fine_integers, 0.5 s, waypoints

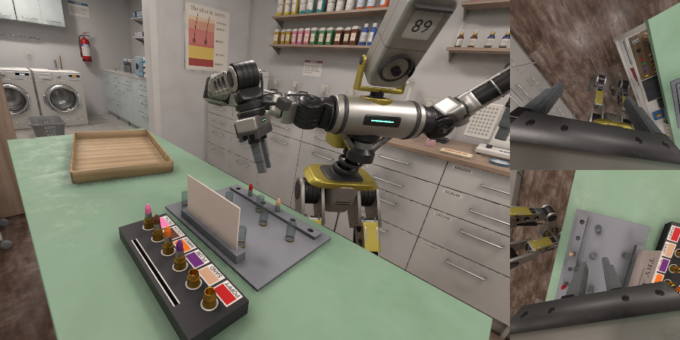R 306 -379 180, 14 31 -94, 92 -38 1, 27. L 337 222 305, 0 0 -100, 0 -100 0, 110. Base. Camera 884 -457 398, -92 9 -37, 6 99 9
30592,-37863,17984,-24332,-16319,-4289,2716,33706,22220,30475,31415,26,-4,11000,0,0,0

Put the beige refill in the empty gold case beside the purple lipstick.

24590,-32192,11627,-23010,-17697,-4081,2716,33717,22218,30470,31414,26,8,11000,2,6,2
